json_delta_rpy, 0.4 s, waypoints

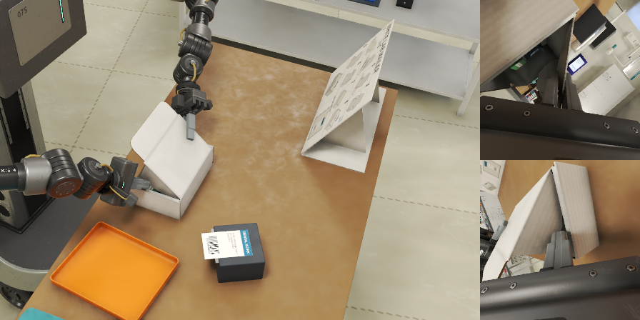R 540 -173 913, 25 72 -65, 4 -68 -73, 0. L 566 12 939, 46 -81 -35, 63 3 77, 8. Base. Camera 1129 -1028 2067, -25 65 -71, 90 43 7

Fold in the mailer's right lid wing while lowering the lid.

{"right": {"position": {"x": -13.4, "y": -29.8, "z": 63.6}, "rotation": {"roll": -6.5, "pitch": -2.1, "yaw": 1.4}}, "left": {"position": {"x": -0.3, "y": -0.7, "z": -1.0}, "rotation": {"roll": -0.2, "pitch": -0.2, "yaw": -0.1}, "grip": 0.00}}
